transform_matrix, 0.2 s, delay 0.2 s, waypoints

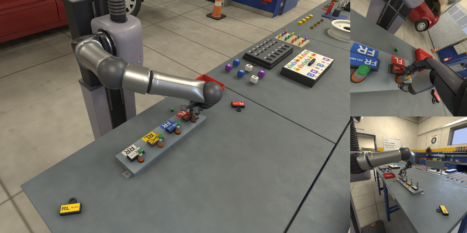R 452 21 903, 1 -1 -100, -80 60 -1, 24, tips 12 21 104, 20 58 106, 5 58 105, -8 33 56. Base. Camera 852 -548 1524, -49 55 -68, 72 69 4
matrix: -0.597 -0.802 0.005 0.452 -0.802 0.597 -0.006 0.021 0.001 -0.008 -1.000 0.903; gripper: 0.024; thumb: 0.012 0.021 0.104; index: 0.020 0.058 0.106; middle: 0.005 0.058 0.105; ring: -0.008 0.033 0.056
base: 0.000 0.000 0.000

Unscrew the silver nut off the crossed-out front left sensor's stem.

matrix: -0.999 0.048 -0.001 0.452 0.048 0.999 -0.005 0.022 0.000 -0.005 -1.000 0.904; thumb: 0.012 0.021 0.105; index: 0.020 0.059 0.106; ring: -0.008 0.034 0.055
